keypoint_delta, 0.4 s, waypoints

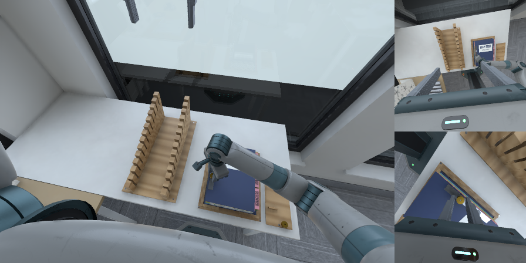R 71 734 274, -1 100 -1, -36 0 93, 34. L -82 161 437, 0 100 0, 98 0 -20, 128. Base. Head 12 54. Camera 818, 0 82 58, 100 0 0

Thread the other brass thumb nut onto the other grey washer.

R500479501528501524474501477 L500500500499500501499500501 B500500500
